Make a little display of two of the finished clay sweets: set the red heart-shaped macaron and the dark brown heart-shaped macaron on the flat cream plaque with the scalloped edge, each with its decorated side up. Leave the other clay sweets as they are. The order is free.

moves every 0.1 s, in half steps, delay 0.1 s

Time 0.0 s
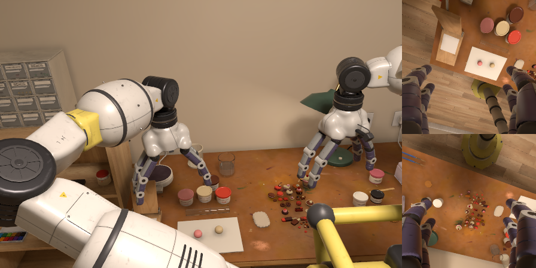C530 R602675480500600500406500466202t529383735i529616735m471616735r471384735e714582445 L462675471500600500594500534202t529617735i529383734m471383734r471617734e411586365

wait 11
L498500499
L496498499
L493498500503498500500
L490498497503496500500
L486498495
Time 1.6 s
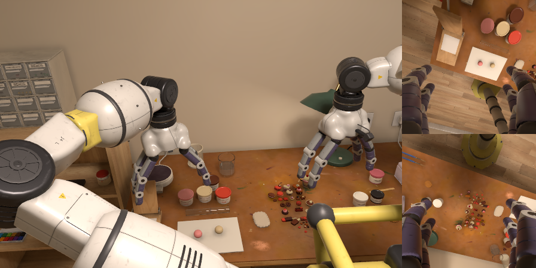C530 R602675480500600500406500466202t529383735i529616735m471616735r471384735e714582445 L461675471500600501594499535202t529617735i529383734m471383734r471617734e410587363

L485496496503496500500
L482496497503494500500
L479496494503494500500
L478496496503496500500
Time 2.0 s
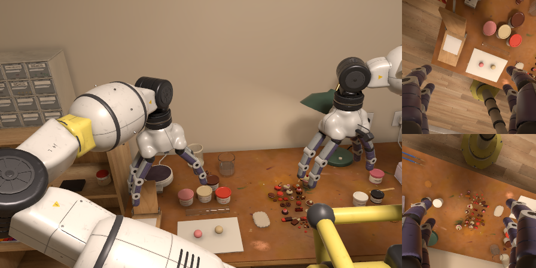C530 R602675480500600500406500466202t529383735i529616735m471616735r471384735e714582445 L457674470501600503592498538202t529617735i529383734m471383734r471617734e407590360

L476496495503494500500
L475496494504494501500e491510476
L473498492504494501500e489512474
L473496492506492499500e486518475
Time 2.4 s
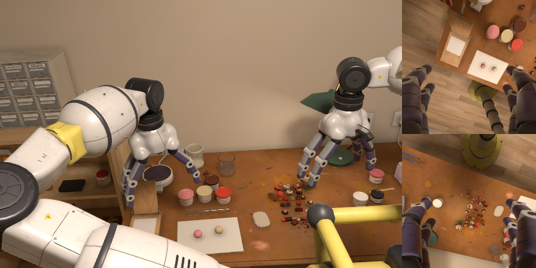C530 R602675480500600500406500466202t529383735i529616735m471616735r471384735e714582445 L452674469501600506591496542202t529617735i529383734m471383734r471617734e404594355

L470498493506492499500e485522474
L469500492506492499500
L472500491504492498500
L470502493504492498500
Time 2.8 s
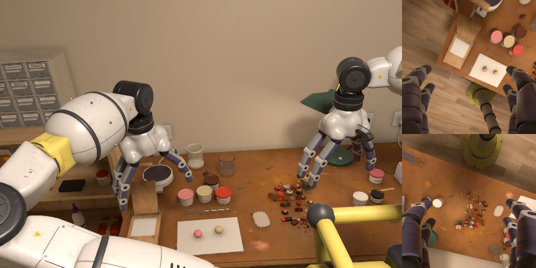C530 R602675480500600500406500466202t529383735i529616735m471616735r471384735e714582445 L446673468503599511588492547202t529617735i529383734m471383734r471617734e400601348

L472502494506492499500
L475504494506492499500
L475504494506490499500
L476506495504490498500e488530479
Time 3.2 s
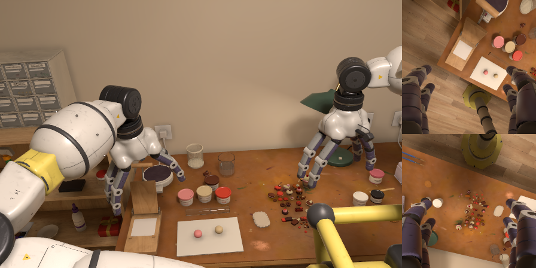C530 R602675480500600500406500466202t529383735i529616735m471616735r471384735e714582445 L440674466504599516584488552202t529617735i529383734m471383734r471617734e396610343

L477508498505492496500e489532482
L481510498505494496500e486538485
L484510501507494498500e486544489
L486510502507492498500e487544490
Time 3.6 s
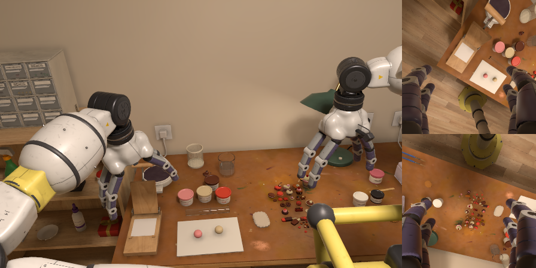C530 R602674480500600500406500466202t529383735i529616735m471616735r471384735e714582445 L435675466507598521580482557202t529617735i529383734m471383734r471617734e393620339

L489510504505492496500e488544496
L492512507505494496500e489544502
L496514509505496496500e489546504
L499512512505496496500e491544506
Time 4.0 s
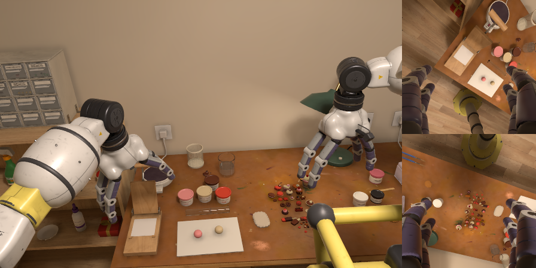C530 R602674480500600500406500466202t529383735i529616735m471616735r471384735e714582445 L433678468509596526577477560202t529617735i529383734m471383734r471617734e390631339

L502510514505496496500e492546511
L505510516507496498500e492548514
L510510517507496498500e492550517
L513506520507498498500e494546521
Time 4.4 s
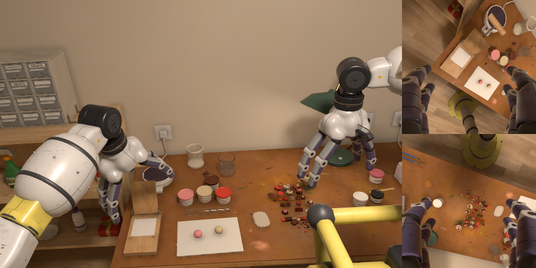C530 R602674480500600500406500466202t529383735i529616735m471616735r471384735e714582445 L434680472511594531574471561202t529617735i529383734m471383734r471617734e388641341

L516506522505498496500e495548526
L519506524505498496500e494550531
L521502526507500498500
L524498528507500500500
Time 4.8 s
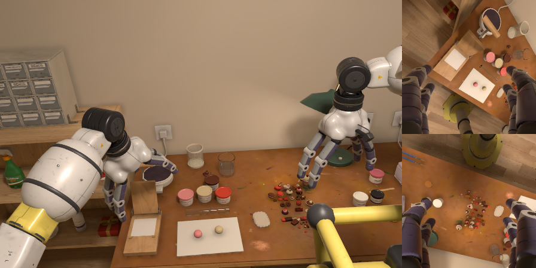C530 R602675480500600500406500466202t529383735i529616735m471616735r471384735e714582445 L438681477514592535572466561202t529617735i529383734m471383734r471617734e387651347

L527498528506500499500
L527498530507500498500e501534538
Re500498500 L530494530507500498500e503522532
L534490528507502498500e504518538
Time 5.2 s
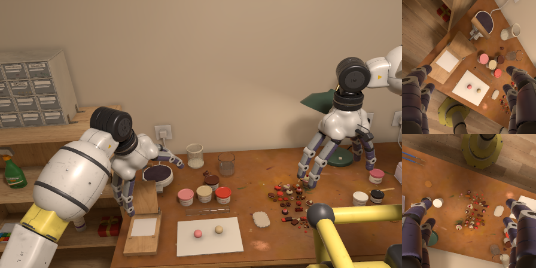C530 R602675480500600500406500466202t529383735i529616735m471616735r471384735e714581445 L443680483515591540571462559202t529617735i529383734m471383734r471617734e388659356

L533490530507502500500e506520542
L534488531507502500500e505518539
L536484529507502500500e505514536
L535484526507502500500e506510535
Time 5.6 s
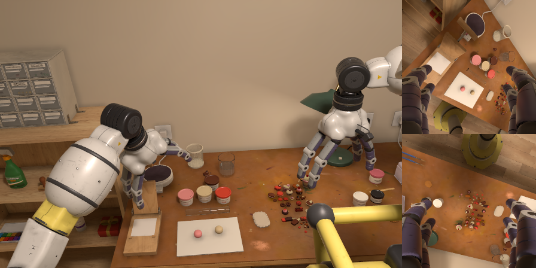C530 R602674480500600500406500466202t529383735i529616735m471616735r471384735e714582444 L451677490515589544572460556202t529617735i529383734m471383734r471617735e389663365

L534486525507502500500e508508536
L534484525506502499500e508506536
L535480524507502500500e508506533
L533480522507502500500e507500528
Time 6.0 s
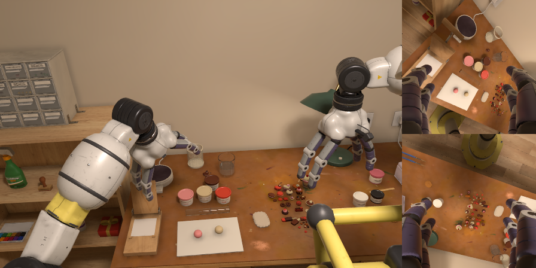C530 R602675480500600500406500466202t529383735i529616735m471616735r471384735e714582444 L459673496515587547573458554202t529617735i529383734m471383734r471617734e391665374

L533482520507502500500e506500525
L530480520507502500500e506500525
L528482516506502499500e508500526
L526482515504502501500e506496522
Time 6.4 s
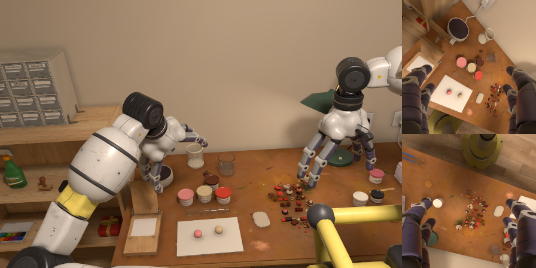C530 R602675480500600500406500466202t529383735i529616735m471616735r471384735e714582444 L466669500515585551574456551202t529617735i529383734m471383734r471617734e393665381

L525484514504504501500e506496519
L523484512504502501500e507496520
L522486511504502501500e505498516
L520488510504502501500e505494514
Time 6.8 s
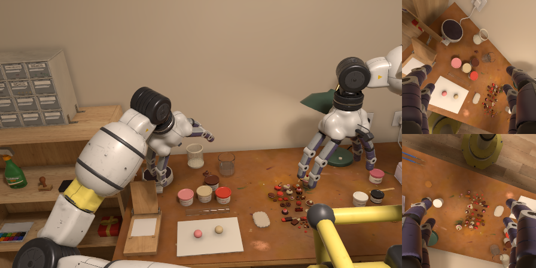C530 R602674480500600500406500466202t529383735i529616735m471616735r471384735e714582444 L471665503515583553575455549202t529617735i529383734m471383734r471617734e395664387

L517490508504502501500
L512488507
L511492506503500500500
L509494504
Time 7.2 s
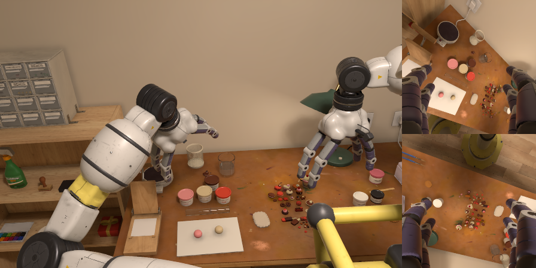C530 R602675480500600500406500466202t529383735i529616735m471616735r471384735e714582444 L474663505515582555576455547202t529617735i529383734m471383734r471617734e396664390

L506496502
hold
hold
L500500503t500499500i500501500m500501500r500499500
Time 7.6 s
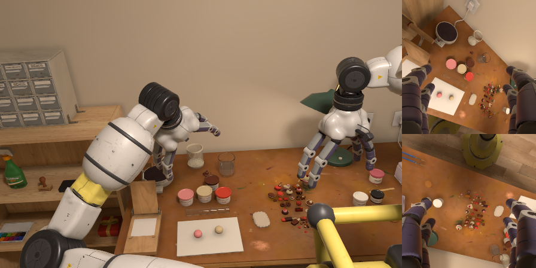C530 R602675480500600500406500466202t529383735i529616735m471616735r471384735e714582444 L475662505515582556576454547202t529617735i529383734m471383734r471617734e397664390

L501506518500500503500t500488500i500512500m500512500r500488500
L501514536498500503500i500512500m500512500r500488500
L503522555496498505500t500490500i500511500m500511500r500489500
L503526570495496506500t500494500i500511500m500511500r500489500e528502559
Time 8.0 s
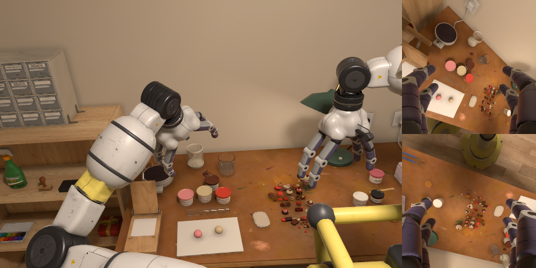C530 R602675480500600500406500466202t529383735i529616735m471616735r471384735e714582444 L475665512513583554577457548183t529604735i529396735m471396735r471604735e400665397

L504530581494496508500t500495500i500511500m500511500r500489500e537504570
L504532588493496510500t500495500i500511500m500511500r500489500
L506536592493494512500t500493500i500511500m500511500r500489500
L505536594495494514500t500492500i500511500m500511500r500489500
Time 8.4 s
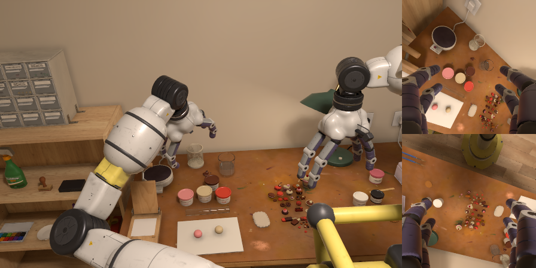C530 R602675480500600500406500466202t529383735i529616735m471616735r471384735e714581444 L476672531507588548578465552160t529596735i529410735m471410735r471590735e410666414

L506534592495494514500t500491500i500511500m500511500r500489500
L504534591494494515500t500491500i500511500m500511500r500489500
L504534591494492515500t500491500i500511500m500511500r500489500
L504534591495492514500t500491500i500512500m500512500r500489500
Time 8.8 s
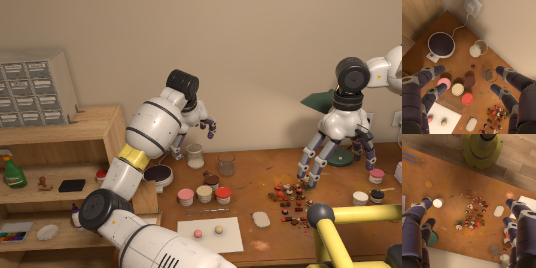C530 R602675480500600500406500466202t529383735i529616735m471616735r471384735e714581445 L476680550498592540579477557134t529584735i529424735m471424735r471575735e424664431

L505534594496494515500t500491500i500512500m500512500r500488500
L505536594495494516500t500491500i500512500m500512500r500488500
L506538592496494515500t500490500i500511500m500511500r500489500
L504540588498494513500t500490500i500505500m500505500r500495500
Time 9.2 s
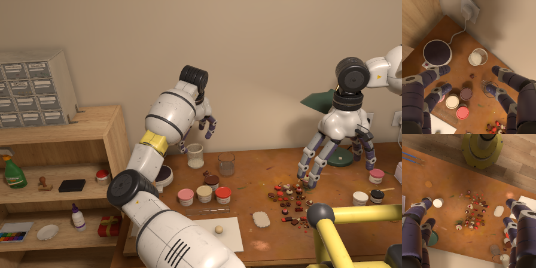C530 R602675480500600500406500466202t529383735i529616735m471616735r471384735e714581444 L477689570489594532578489561107t529572735i529439735m471439735r471561735e441660447

L501544586499494514500t500489500i500504500m500504500r500496500
L503548582499496514500t500489500
L504544568502498511500t500495499i500512498m500512498r500488498
L502540554503498510500t500496500i500501500m500501500r500499500
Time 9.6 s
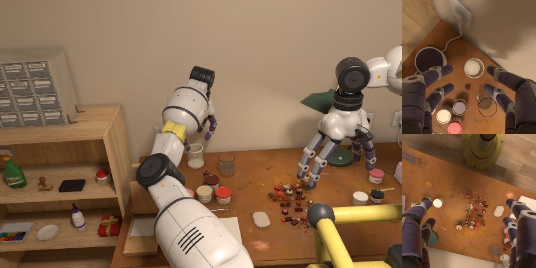C530 R602675480500600500406500466202t529383735i529616735m471616735r471384735e714581444 L477699587482595525577498564088t529559735i529445734m471445734r471555734e461656458

L500530537504498508500t500498500
L500522527
L499512514
hold
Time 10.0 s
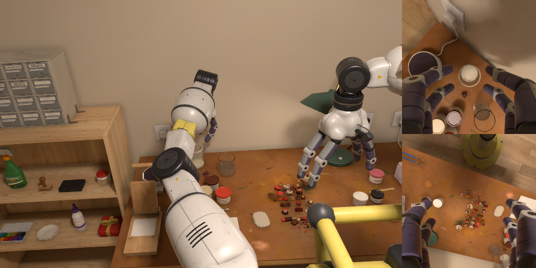C530 R602675480500600500406500466202t529383735i529616735m471616735r471384735e714582444 L477704592479595525576500565088t529557735i529444735m471444735r471557735e468655461

Li500499500m500499500
hold
L499500502502500501500
hold
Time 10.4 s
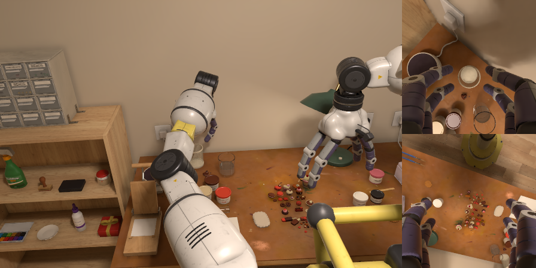C530 R602675480500600500406500466202t529383735i529616735m471616735r471384735e714582444 L477704593478594526576500565089t529557735i529443735m471443735r471557735e467656460

L502502501
L502512501
L500524500500498500500
L499538502
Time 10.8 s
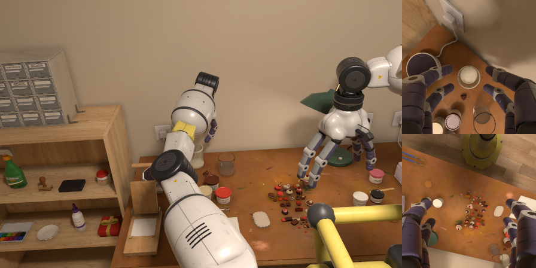C530 R602675480500600500406500466202t529383735i529616735m471616735r471384735e714582444 L477707593477594526576500565089t529557735i529443735m471443735r471557735e467657460

L499546502500496500500
L499546502
L502542501500498500500
L500534500500498500500
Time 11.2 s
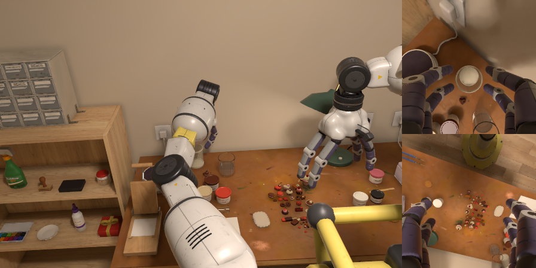C530 R602675480500600500406500466202t529383735i529616735m471616735r471384735e714582444 L477716593477594526574500567089t529557735i529443735m471443735r471557735e467662460

L500526500
L500512500
hold
hold
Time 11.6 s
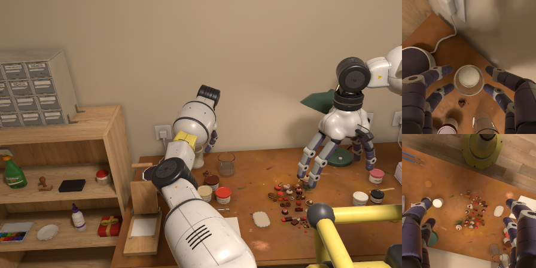C530 R602675480500600500406500466202t529383735i529616735m471616735r471384735e714582444 L477720593476594526574500567089t529557735i529443735m471443735r471557735e466664460

L500506500500504497500t500489495i500512492m500512492r500488491
L498510499500506497500t500488493
Lt500490491i500512487m500512487r500490489
L500502500t500494491i500506490m500506490r500494490
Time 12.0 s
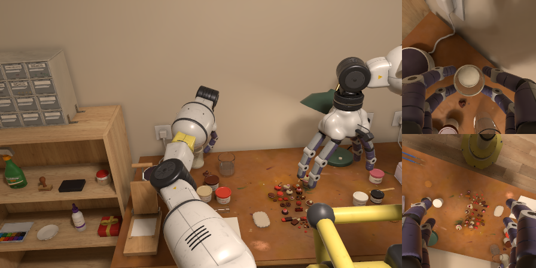C530 R602675480500600500406500466202t529383735i529616735m471616735r471384735e714582445 L477721593478594526576500565063t529545727i529456725m471456725r471544725e465665459

Lt500495490i500503494m500504490r500495490
Lt500496496i500501501m500500501r500499501
Lt500498503i500505501m500503502r500497503
Lt500497504i500510498m500508501r500493502
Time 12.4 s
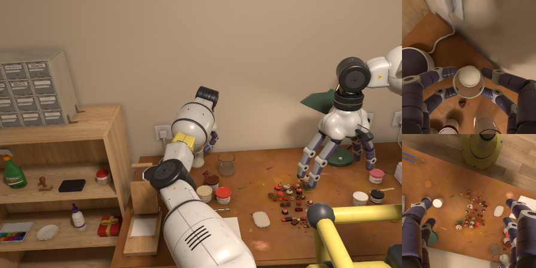C530 R602675480500600500406500466202t529383735i529616735m471616735r471384735e714582444 L477721593478594526576499565059t529542722i529458722m471459720r471542721e465665459

Lt500495502i500512497m500510498r500491499
Li500510497m500508498
L497496500r500490498
L493494502t500494498i500508498m500506498r500490497
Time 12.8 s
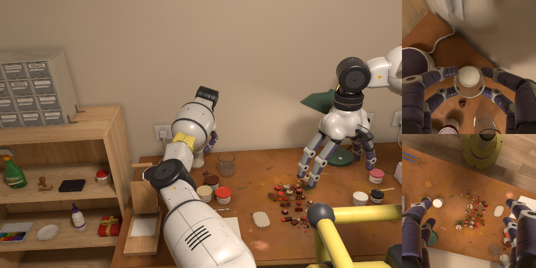C530 R602675480500600500406500466202t529383735i529616735m471616735r471384735e714582444 L477721593478594526576499565056t529542725i529460721m471462720r471541722e465665459

L488494506
L487496508
L483498510
L480498510
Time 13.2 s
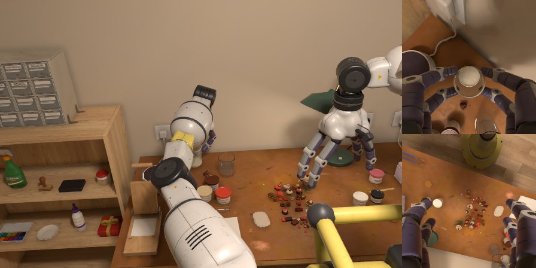C530 R602675480500600500406500466202t529383735i529616735m471616735r471384735e714582444 L474720595479594526576500565056t530542725i529460721m471462720r471541722e466663460

L480500510
L486500509
L491502506
L493504502
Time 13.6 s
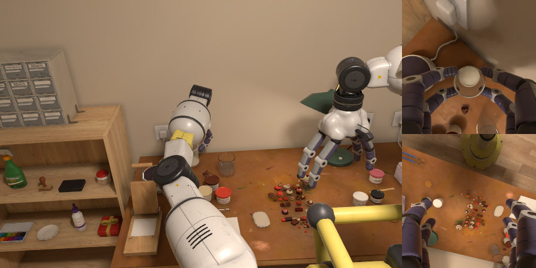C530 R602675480500600500406500466202t529383735i529616735m471616735r471384735e714582444 L470721596479594526576499565056t530542725i529460721m471462720r471541722e468662461

hold
hold
hold
L500500500t500496499i500504499m500504499r500495499
Lt500501500i500501500m500501500r500499500
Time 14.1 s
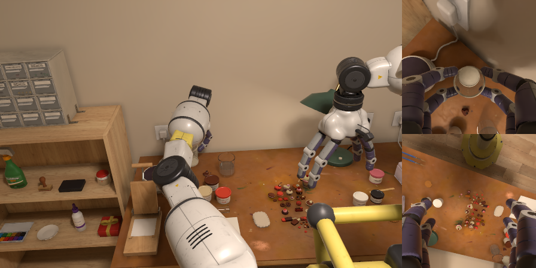C530 R602675480500600500406500466202t529383735i529616735m471616735r471384735e714582444 L470721597478594526576499565057t530542725i529460721m471461720r471541722e467662460

Lt500502504i500498505m500498505r500502505
Lt500503507i500497509m500497509r500503509
Lt500507511i500490512m500494511r500510512
Lt500512508i500486509m500485510r500513508
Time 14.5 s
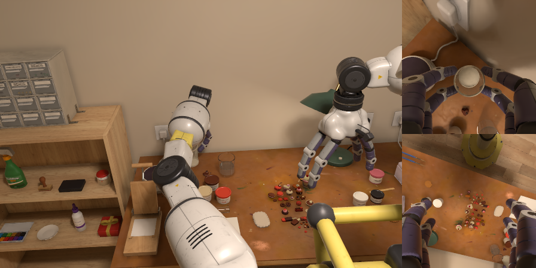C530 R602675480500600500406500466202t529383735i529616735m471616735r471384735e714582444 L470721597478594526576499565068t530547733i529453731m471456730r471547732e467662460

Lt500509502i500490504m500487505r500510503
Lt500506499i500495500
Lm500497500
hold
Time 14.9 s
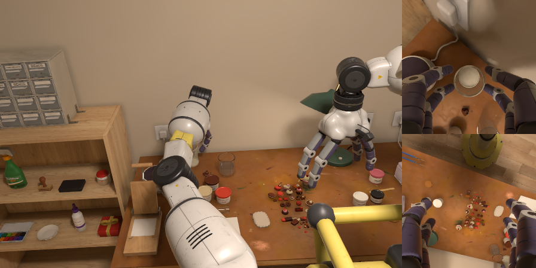C530 R602675480500600500406500466202t529383735i529616735m471616735r471384735e714582444 L470721597478594526576499565088t530557735i529443735m471443735r471557735e467662460

Lt500500499m500499500
hold
L500496500
L502486501
L502474501499500502500
L500462500499498502500
L500454500
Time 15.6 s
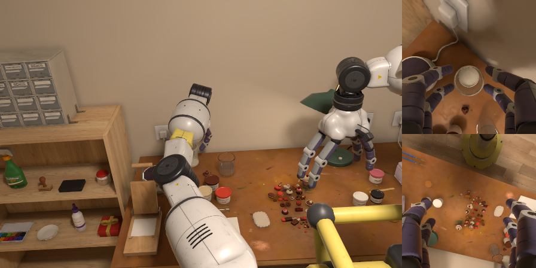C530 R602675480500600500406500466202t529383735i529616735m471616735r471384735e714582444 L470717597478594526576500565088t530557734i529443735m471443735r471557735e469659461

L500450500498496499500
L500452500
L502460501
L500474500500498500500
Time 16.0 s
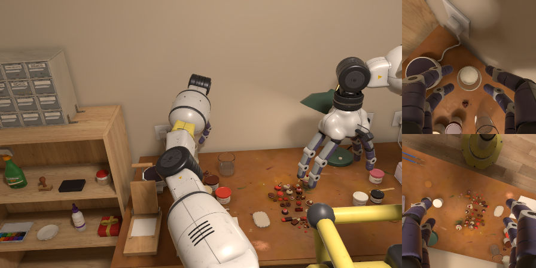C530 R602675480500600500406500466202t529383735i529616735m471616735r471384735e714582444 L470707597478594525574500567088t530557734i529443735m471443735r471557735e472653462

L500488500
hold
hold
hold
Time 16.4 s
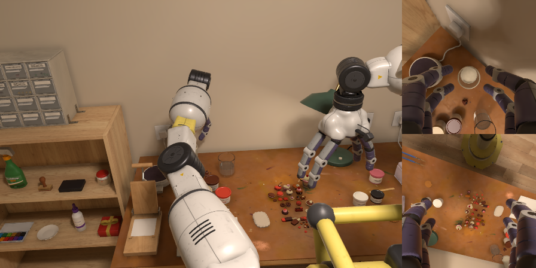C530 R602675480500600500406500466202t529383735i529616735m471616735r471384735e714582445 L470704597478595524574500568088t530557734i529443735m471443735r471557735e473652462

L507502488498498499500t500489495i500512493m500512492r500488492
L515504474497496498500t500488493e482520494
L522506461495492496500t500490491i500512487m500512487r500489488
L527508455493488492500t500490488i500513481m500513482r500487482
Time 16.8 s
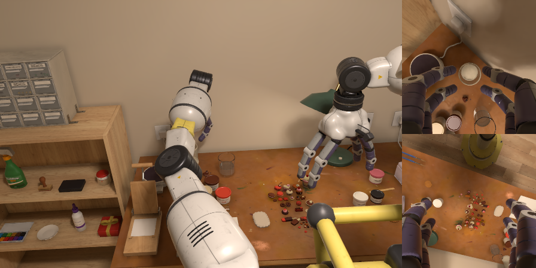C530 R602675480500600500406500466202t529383735i529616735m471616735r471384735e714582444 L473705591478595522571500570063t530545727i529456726m471457725r471544726e468655461

L529508452490486490500t500488484i500511485m500511486r500488485
L530510450488486489500i500510492m500510492r500490491
L532522451488486489500t500495493i500506498m500506498r500494498
L528532453488484489500t500498498
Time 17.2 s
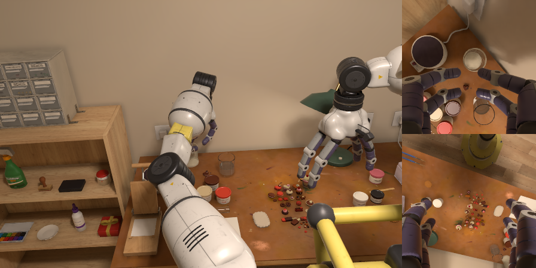C530 R602675480500600500406500466202t529383735i529616735m471616735r471384735e714582444 L480707581483597516563499577036t530532712i529470711m471470711r471530711e463660459

L519544464488486489500t500497499
L514554475487488490500t500506502i500502499m500502499r500498499
L506562485490492493500t500500499i500505498m500505498r500495498
L504564495t500498499i500501500m500502500r500498500
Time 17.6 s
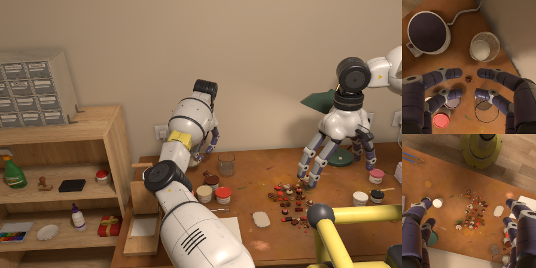C530 R602675480500600500406500466202t529383735i529616735m471616735r471384735e714582444 L483719574487599509556500583035t530534711i529473710m471473710r471527710e462666458

L498558499t500493498i500503499m500503499r500497499
L501552498498500499500t500496500i500498501m500497501r500503501
L500540500
L500526500
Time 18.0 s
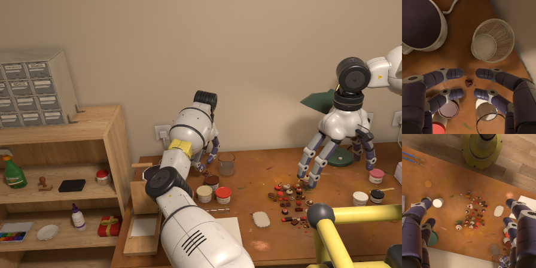C530 R602675480500600500406500466202t529383735i529616735m471616735r471384735e714582444 L483730574488599507556501583029t530528710i529473710m471473710r471527710e462671457

L500514500
hold
hold
hold
L498506499500498500500
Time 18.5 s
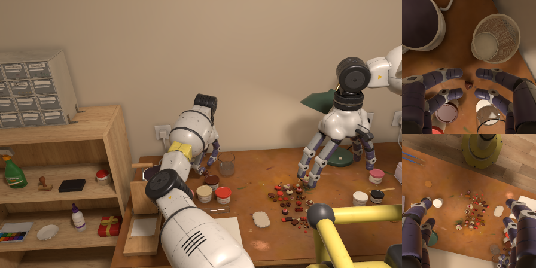C530 R602675480500600500406500466202t529383735i529616735m471616735r471384735e714582444 L483732574488599508556500583029t530528710i529473710m471472710r471528710e461672457

L498514499
L498522499501496498500
L498524499501494498500
L498524499
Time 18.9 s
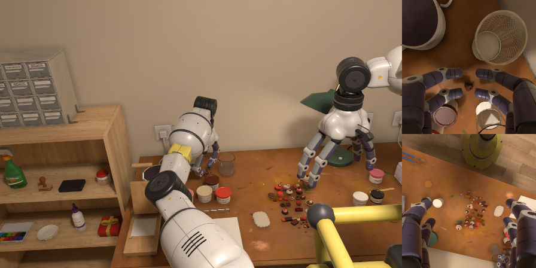C530 R602675480500600500406500466202t529383735i529616735m471616735r471384735e714582444 L483736574488599508553500585029t530528710i529473710m471472710r471528710e461675456

L500522500
L500516500
L500510500
L500504500
